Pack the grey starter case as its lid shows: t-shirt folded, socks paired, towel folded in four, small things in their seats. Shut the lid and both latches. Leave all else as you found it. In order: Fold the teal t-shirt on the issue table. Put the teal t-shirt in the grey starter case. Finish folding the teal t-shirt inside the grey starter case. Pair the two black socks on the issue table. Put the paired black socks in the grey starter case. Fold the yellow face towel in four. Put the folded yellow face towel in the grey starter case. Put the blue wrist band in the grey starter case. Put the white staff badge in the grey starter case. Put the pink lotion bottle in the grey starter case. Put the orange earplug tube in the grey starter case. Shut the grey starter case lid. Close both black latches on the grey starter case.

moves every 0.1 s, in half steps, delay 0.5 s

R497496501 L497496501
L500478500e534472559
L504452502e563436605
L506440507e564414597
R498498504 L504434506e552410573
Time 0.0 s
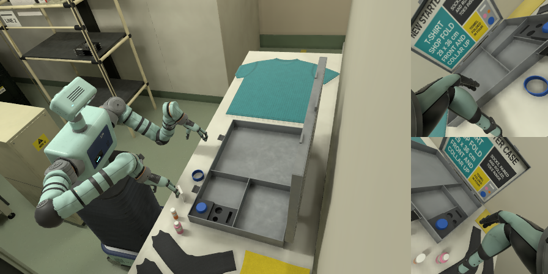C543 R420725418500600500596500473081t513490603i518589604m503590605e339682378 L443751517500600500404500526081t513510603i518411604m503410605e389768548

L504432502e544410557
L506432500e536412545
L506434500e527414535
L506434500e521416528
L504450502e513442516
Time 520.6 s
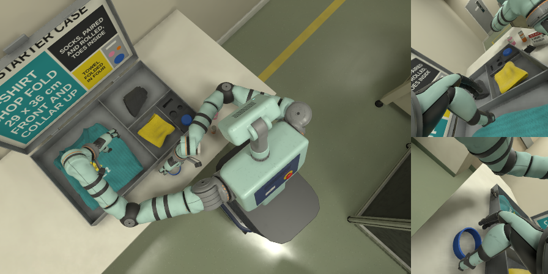C576 R464795291500600500414500449077t513495605i518584606m503585605e523762366 L407763312506599513456514411047t512490604i518431605m503430605e430765242

hold
hold
R502496500
Ri500499500
Rt500505501i500496501m500499500
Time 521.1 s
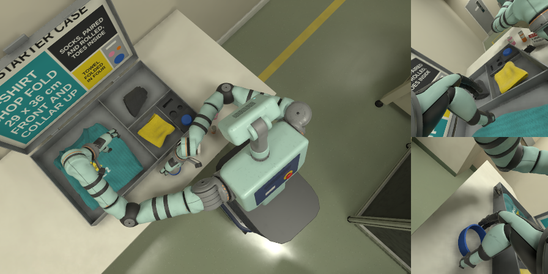C576 R464800291500600500414500449074t513497605i518583605m503584605e523764366 L407763312506599513456514411047t512490604i518431605m503430605e430765242

Rt500502500i500497500m500498500
Rt500502500i500498500m500499500
Rt500505501i500497501m500498500
Rt500499500i500499500m500499500
Rt500504500i500497500m500498500
Rt500498499i500501499
Ri500501500
Rt500503500i500497500m500497500
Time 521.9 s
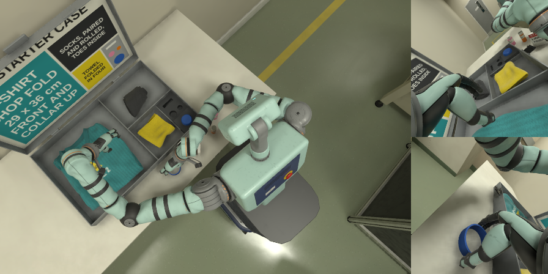C576 R464800291500600500414500449070t513498605i518580605m503582605e523764366 L407763312506599513456514411047t512490604i518431605m503430605e430765242

Rt500501500i500499500m500500499
Rt500505501i500497500m500499500
Rt500501500i500499500m500498500
Rt500501500m500498500
Rt500505500i500497500m500498500
Rt500499500i500499500m500498500
Rt500500499
Rt500504500i500497500m500498500
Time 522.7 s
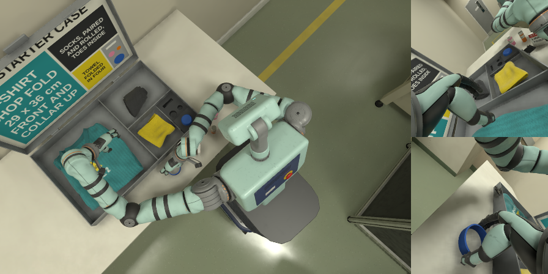C576 R464800291500600500414500449063t513502605i517576606m503579605e523764366 L407763312506599513456514411047t512490604i518431605m503430605e430765242

Rt500510500i500493500m500496500
hold
hold
Rt501509500i500493500
Rt501510500i500492500m500496500
hold
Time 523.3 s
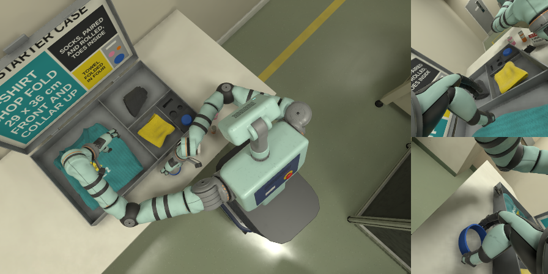C576 R464800291500600500414500449059t513504605i517575605m503576605e523764366 L407763312506599513456514411047t512490604i518431605m503430605e430765242

Rt501511500
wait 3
R502480500
R504460500
R504444502
R506434506500502500500
R510434520500506500500
R514442536500512500500
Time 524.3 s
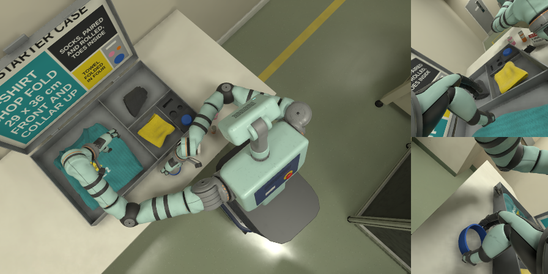C576 R464800291500600500414500449056t513505605i518573605m503573605e523764366 L407763312506599513456514411047t512490604i518431605m503430605e430765242

R518458552500516500500
R520474562502518500500
R520486566500520500500
R520492568500520500500
R520494568502518498500
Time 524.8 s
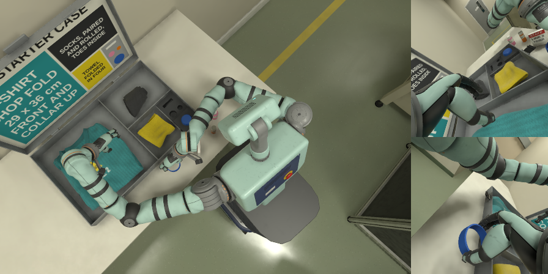C576 R465784295500600500413500452056t513505605i518573605m503573605e523754368 L407763312506599513456514411047t512490604i518431605m503430605e430765242

R518496568502518498500
R518496568500518500500
R520496568500518500500
R520496568500518498500
R518498568500518498500
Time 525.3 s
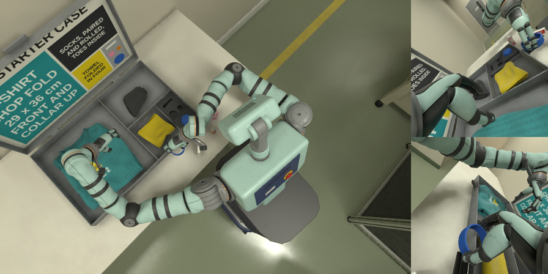C576 R470780312499600500405499468056t513505605i518573605m503573605e530749381 L407763312506599513456514411047t512490604i518431605m503430605e430765242

R518506568502518500500e538514534
R518514564502518500500
R514514548500516500500
R508510532500510500500
R506504516
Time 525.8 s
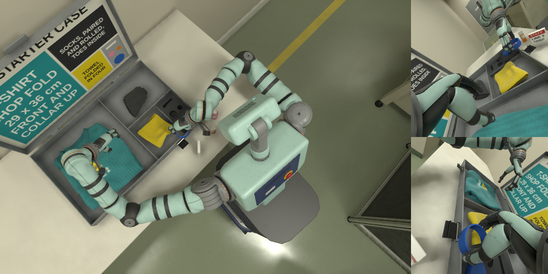C576 R475779331500600499401500485056t513505605i518573605m503573605e541747393 L407763312506599513456514411047t512490604i518431605m503430605e430765242

R504500504502502498500
hold
hold
R504498500
R506502502
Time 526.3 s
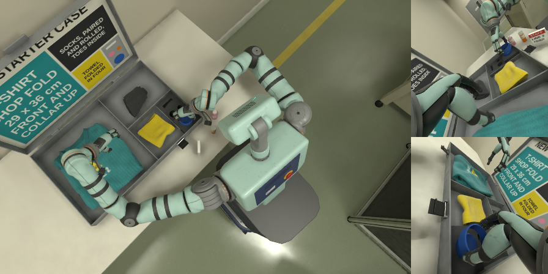C576 R478783345499600500400499498056t513505605i518573605m503573605e550750401 L407763312506599513456514411047t512490604i518431605m503430605e430765242

R506506504
R504508502
R502510500
R502510500
R504510500
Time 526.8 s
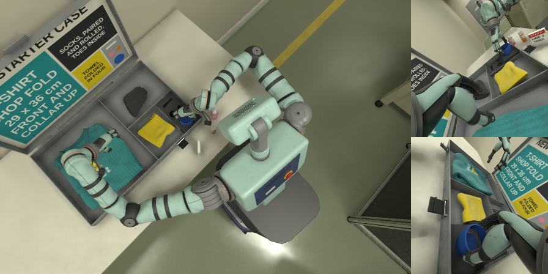C576 R478783345500600500400500499056t513505605i518573605m503573605e550750401 L407763312506599513456514411047t512490604i518431605m503430605e430765242

R504510500
R502506500
R502502500
R504500498
hold
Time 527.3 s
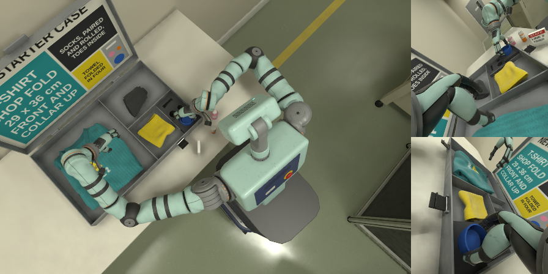C576 R478787346501600500400501499056t513505605i518573605m503573605e551752401 L407763312506599513456514411047t512490604i518431605m503430605e430765242

hold
hold
R502500500
R502502500
hold
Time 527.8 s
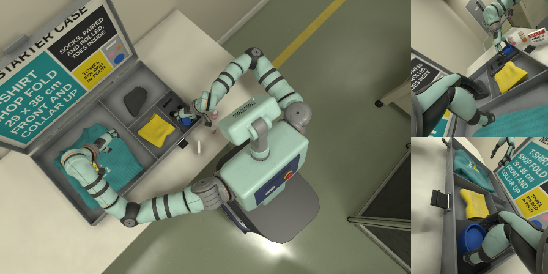C576 R478789346500600500400500499056t513505605i518573605m503574605e551754401 L407763312506599513456514411047t512490604i518431605m503430605e430765242

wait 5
Rt501505500i500496500m500498500
Rt501500500i500499500m500499500
Rt500499500i500501500m500501500
Rt500499500i500502500m500502500
Rt500498500i500503500m500503500
Ri500502500
Rt500498500i500502500m500503500
Ri500502500
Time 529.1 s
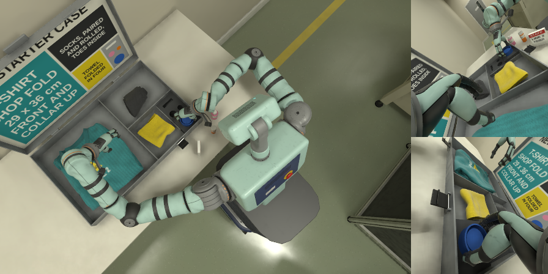C576 R478789346500600500400500499057t513504605i518574605m503574605e551754401 L407763312506599513456514411047t512490604i518431605m503430605e430765242

Rm500502500
Rt500499500
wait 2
R504480500
R504460498t500501500i500499500m500499500
R506446488t500503500i500498500
R510442476t500501500m500498500
R516456462500498502500i500499500m500499500
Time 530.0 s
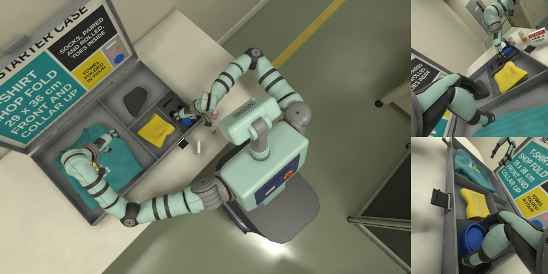C576 R478789346501600500400501499065t513500605i518578605m503579605e551754401 L407763312506599513456514411047t512490604i518431605m503430605e430765242

R520472450t500504500i500497500m500498500
R522484446t500501500i500498500m500498500
R524492444t499504500i500495500m500495500
R528496442t499504500i500495500m500495500e474486476
R530500440t500506500m500495500
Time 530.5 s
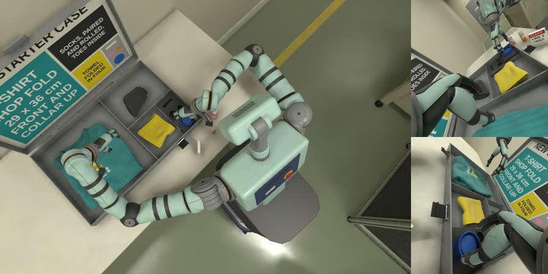C576 R480778342500600501400500499062t513502605i518576605m503577605e550746400 L407763312506599513456514411047t512490604i518431605m503430605e430765242

R532506438t500503500i500495500m500495500
R532510438t500503500i500495500m500495500
R528512450t500503500i500495500m500495500
R520510468t500504500m500496500
R510504486t500504500
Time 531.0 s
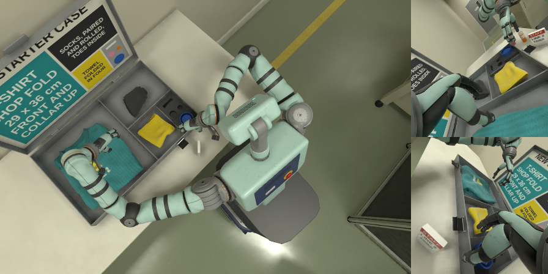C576 R486776327499600501400499498053t513506605i518571605m503572605e544738394 L407763312506599513456514411047t512490604i518431605m503430605e430765242

Rt500500499i500499500
R504496500t500505499i500496499m500498499
Rt500502500i500499500m500499500
Rt500503500i500498500m500498500
R504502498t500500501i500500501m500500501
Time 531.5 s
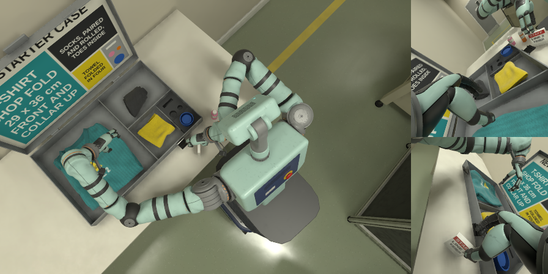C576 R492779314500600501400500498041t513511605i518565605m504565605e538733386 L407763312506599513456514411047t512490604i518431605m503430605e430765242

R504510498t500505500i500497500m500498500
R504516498498502498500t500502500i500498500m500498500
R506522498t500503499i500497499
R504524498500500500500t500506499i500495499m500497499
R504522498t500501500i500499500m500499500e494530502
R504518500t500503500i500498500m500499500
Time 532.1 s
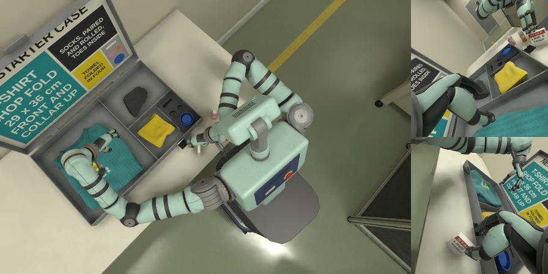C576 R492780314500600500400500498035t513515605i518562606m504563606e537733386 L407763312506599513456514411047t512490604i518431605m503430605e430765242

R502510500t500499500i500501500m500499500
R502504500t500502500i500499500
Rt500499500i500501500m500499500
hold
hold
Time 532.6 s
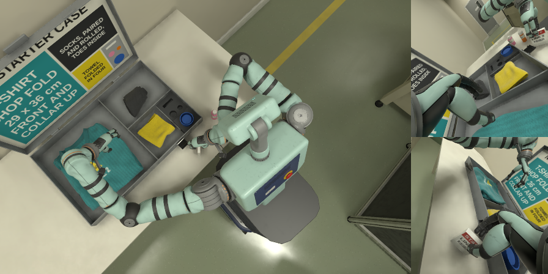C576 R492787313500600500400500498026t513520604i518558605m504560605e536738386 L407763312506599513456514411047t512490604i518431605m503430605e430765242

Rt500501500
Rt500506499i500497499m500498499
Rt500501500i500500501m500499500
Rt500505500i500497500m500498500
Rt500501501i500498501m500497501
Rt500502500i500498500m500499500
Rt500499500i500499500m500499500
Rm500499500
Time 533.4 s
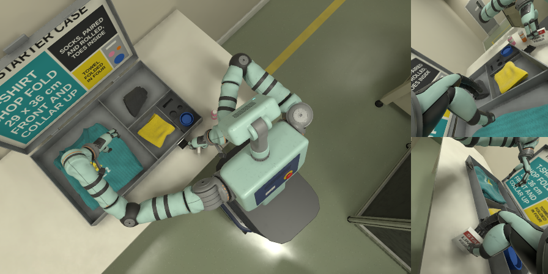C576 R492788313500600500400500498022t513523604i518557604m504558605e536739386 L407763312506599513456514411047t512490604i518431605m503430605e430765242

Rm499500500
Rt500504499i500497499m500499499
Rt500501500i500498500m500498500
Rt500501500i500499500m500499500
Rt500505499i500497499m500498500
Rt500500501i500499500
Rt500501500i500499500m500499500
Rt500505498i500496499m500498499
Rt501511497i500492498m500496499
Rt501510497
hold
Rt501509497i499493498m500496499
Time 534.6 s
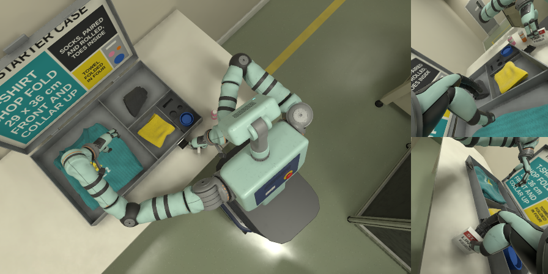C576 R492788313500600500400500498013t513527604i518552605m503553605e536739386 L407763312506599513456514411047t512490604i518431605m503430605e430765242

hold
Rt501510497
Ri500492498
hold
hold
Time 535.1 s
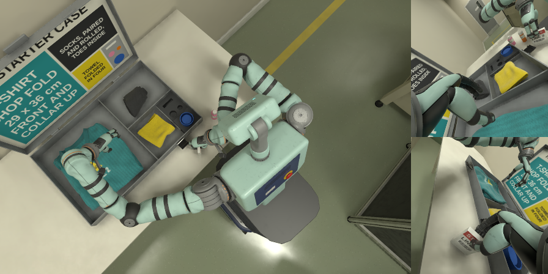C576 R492788313500600500400500498008t513530603i518550605m503551605e536739386 L407763312506599513456514411047t512490604i518431605m503430605e430765242

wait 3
R502500498
hold
hold
R502480502
R502462506
R502448522500494500500
R500442538500488500500
R492444550500488500500
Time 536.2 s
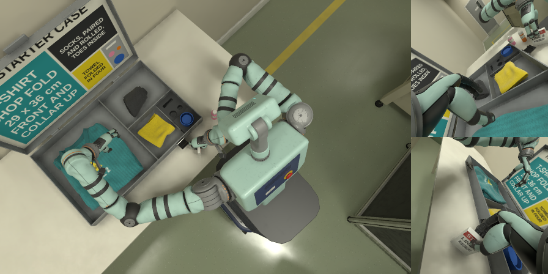C576 R492788313500600500400500499008t513529604i518549605m503550605e535739386 L407763312506599513456514411047t512490604i518431605m503430605e430765242

R484450554
R474460556500502500500e526512526
R466472556500508500500
R462482558502516500500
R462490558502524502500
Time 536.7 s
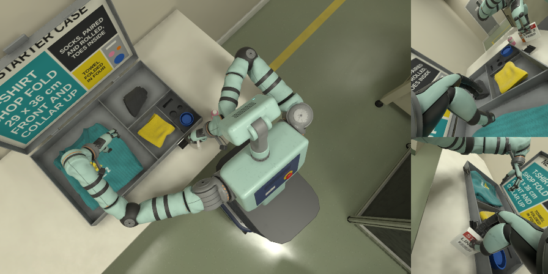C576 R492777319500600500400500493008t513529604i518549605m503551605e541735390 L407763312506599513456514411047t512490604i518431605m503430605e430765242

R462494552500530502500
R464496546500532500500
R468496542502532500500
R470496540502532502500
R470496540500532502500
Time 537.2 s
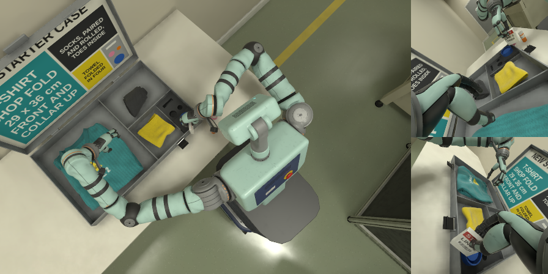C576 R482769336501600500400501500008t513529604i518549605m503551605e548736396 L407763312506599513456514411047t512490604i518431605m503430605e430765242

R468496540500532502500t502511497i499492497
R466496542502534502500e484498486
R464498546502534502500e482504486
R458502550502532500500
R456510552500530500500
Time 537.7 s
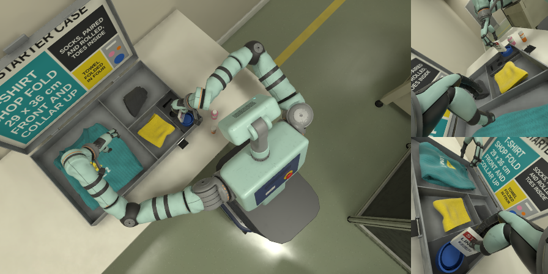C576 R473769347501600500404501527008t513529604i518549605m503551605e547733395 L407763312506599513456514411047t512490604i518431605m503430605e430765242

R462524546500528502500
R470536538502524502500
R484536522502514502500
R496530506
R502516498
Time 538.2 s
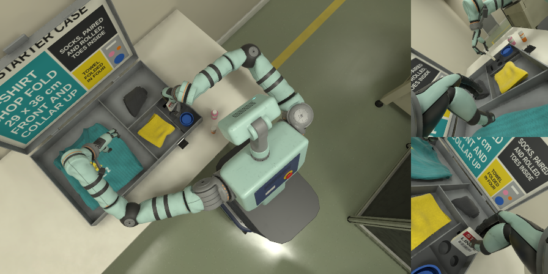C576 R461769362501600499418501558008t513529604i518549605m503551605e543731391 L407763312506599513456514411047t512490604i518431605m503430605e430765242

hold
hold
hold
R504498498500500502500
R504500498500502502500
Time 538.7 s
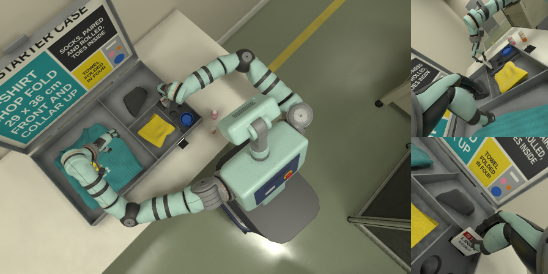C576 R455778369501600500428501569008t513529604i518549605m503551605e539736388 L407763312506599513456514411047t512490604i518431605m503430605e430765242

R504500498502504504500
R504500498502504504500
R504500498502504504500
R502500498502504504500
R502498498502502504500
R504498498
